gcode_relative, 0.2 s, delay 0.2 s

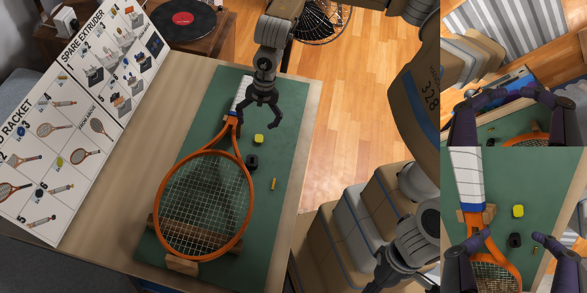R 423 -270 107, 6 11 -99, -89 46 -1, 71, tips 0 -49 146, 0 39 141. L 330 248 179, 0 0 -100, 82 57 0, 18, tips 0 18 130, 0 -17 130. Base. Camera 696 386 975, -14 -56 -82, -97 23 0

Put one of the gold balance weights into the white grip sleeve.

T1 G91 G1 X-3.2 Y33.6 Z-13.9 A-1.6 B0.9 C0.2 S42.0
T1 M100 (thumb) 0.0 6.4 -7.5
T1 M100 (index) 0.0 -6.7 0.1
T2 G91 G1 X0.0 Y0.0 Z0.0 A0.0 B0.0 C0.0 S18.0
